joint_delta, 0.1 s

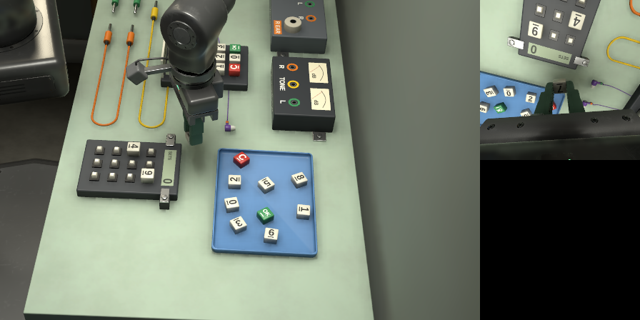R joints 39 44 101 0 35 -44, 355 -320 76, 1 0 -100, -8 100 0, 20. Torso joints 498. Camera 167 -1155 954, 21 64 -74, 97 -26 5

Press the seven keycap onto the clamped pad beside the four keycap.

R524485556499463597480
